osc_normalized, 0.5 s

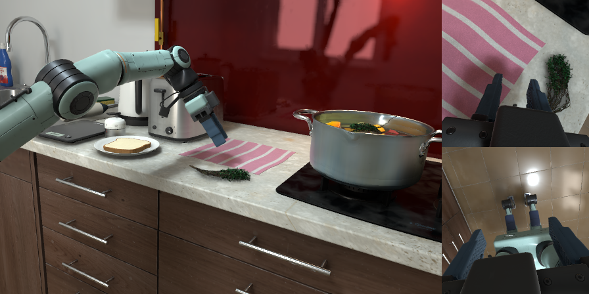R 297 3 235, 0 0 -100, 0 -100 0, 94. L 160 774 71, 51 23 -83, 42 -91 0, 38. Camera 634 -55 328, -47 83 -28, 86 51 5

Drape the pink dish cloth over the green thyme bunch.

[0.000, 0.000, 0.000, 0.000, 0.000, 0.000, -1.00, 0.015, 0.078, -0.085, 0.001, -0.001, 0.014, 0.19]
